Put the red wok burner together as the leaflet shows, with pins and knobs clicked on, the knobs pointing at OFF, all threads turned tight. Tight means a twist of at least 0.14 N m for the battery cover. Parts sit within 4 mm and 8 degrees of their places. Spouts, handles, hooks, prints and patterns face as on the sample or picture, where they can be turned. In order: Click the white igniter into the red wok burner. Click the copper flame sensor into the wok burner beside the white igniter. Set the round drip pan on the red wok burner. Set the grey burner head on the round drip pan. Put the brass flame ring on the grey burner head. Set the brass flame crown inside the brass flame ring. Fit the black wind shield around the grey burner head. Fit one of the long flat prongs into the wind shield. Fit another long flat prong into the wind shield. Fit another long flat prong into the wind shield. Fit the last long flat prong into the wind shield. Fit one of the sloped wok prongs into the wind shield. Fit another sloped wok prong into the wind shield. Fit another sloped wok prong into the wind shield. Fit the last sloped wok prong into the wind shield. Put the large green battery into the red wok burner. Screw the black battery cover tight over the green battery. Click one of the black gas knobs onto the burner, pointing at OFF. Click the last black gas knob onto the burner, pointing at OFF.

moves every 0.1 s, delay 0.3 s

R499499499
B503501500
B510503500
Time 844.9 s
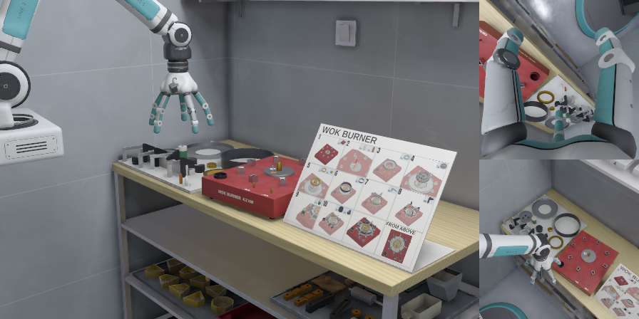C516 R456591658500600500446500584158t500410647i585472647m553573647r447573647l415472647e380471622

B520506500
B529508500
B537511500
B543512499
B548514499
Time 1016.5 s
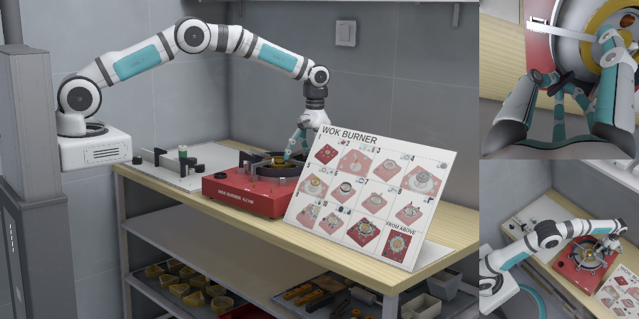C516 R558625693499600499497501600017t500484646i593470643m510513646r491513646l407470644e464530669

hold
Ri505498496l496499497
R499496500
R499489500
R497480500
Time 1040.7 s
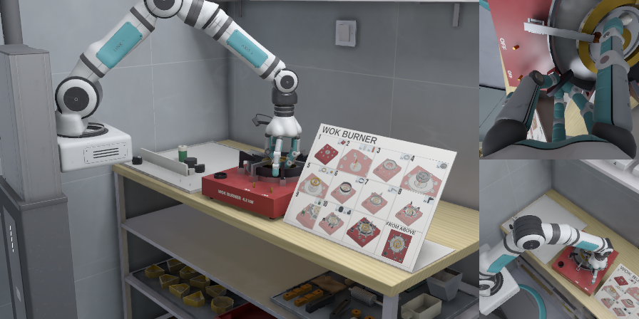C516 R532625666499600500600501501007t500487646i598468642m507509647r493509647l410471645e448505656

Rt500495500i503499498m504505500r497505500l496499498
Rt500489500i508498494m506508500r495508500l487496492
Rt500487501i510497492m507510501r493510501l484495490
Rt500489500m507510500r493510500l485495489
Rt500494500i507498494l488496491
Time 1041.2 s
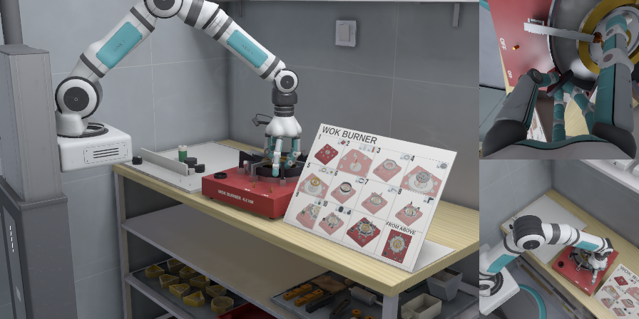C516 R532625666499600500600501501014t500484646i600467640m509512646r491512646l408470644e448505656

Ri507498494m503504500r497504500
Ri507498494l495498496
Ri506498494
Ri503499497
hold
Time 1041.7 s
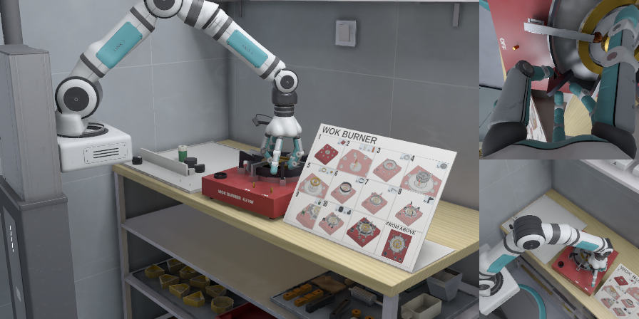C516 R532625666499600500600501501040t500471646i608465633m516522646r483523646l388464630e448505656

Ri503499497
hold
R500493499
R499484499
R496474504
R491468511
R481473525
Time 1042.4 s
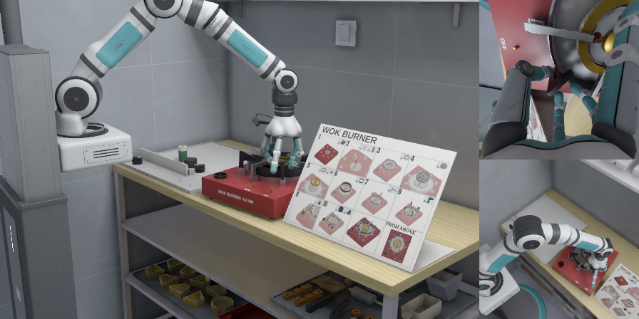C516 R532623666499600500600501501041t500471646i611464631m517523646r483523646l388463630e447504656

R469483540
R462492549500499501500
R461496552
R461499552500499500500
R461499551
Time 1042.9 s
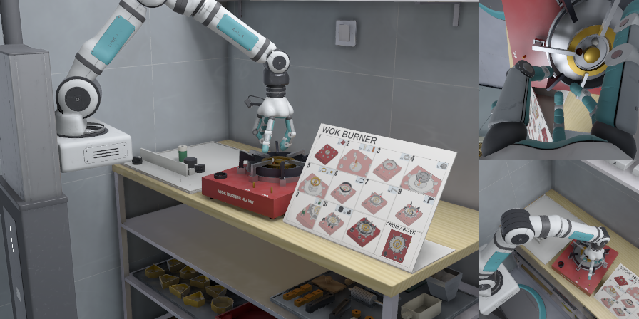C516 R522611679500600499600500501041t500471646i611464631m517523646r483523646l388463630e435495661

R460499551
R460499551
R461499551501499500500
R462500551
R462499551
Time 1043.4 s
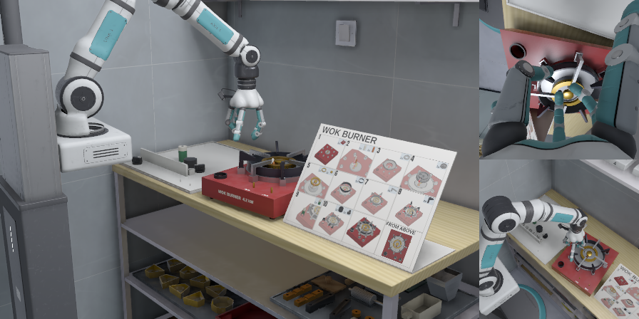C516 R501611707500600499600500502041t500471646i611464631m517523646r483523646l388463630e424491670

R461499551
R461499551501499501500
R461499551
R462499551
R461499550501499500500
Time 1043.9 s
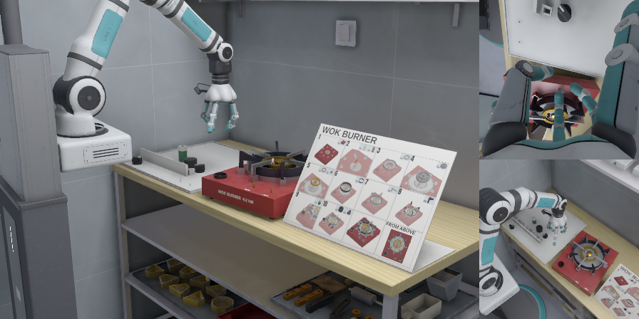C516 R480611736500600499600500503041t500471646i611464631m517523646r483523646l388463630e418491679

R461501550
R462504550
R465513547
R468524542
R476533531501499500500
